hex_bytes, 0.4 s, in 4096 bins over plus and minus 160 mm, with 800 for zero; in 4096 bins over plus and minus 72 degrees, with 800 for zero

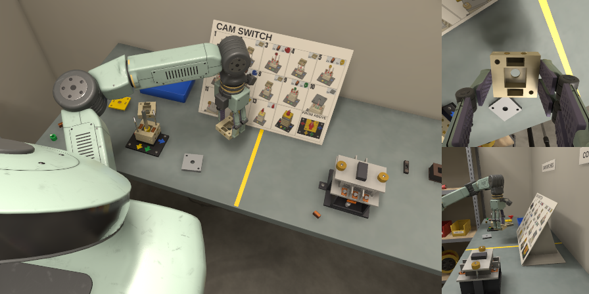R 45 774 659, 0 100 0, 69 0 -72, 58. Base. Camera 885, 2 80 59, 100 -2 0

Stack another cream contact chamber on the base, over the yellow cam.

4CF4B76287FA7FCAD08DB800800800
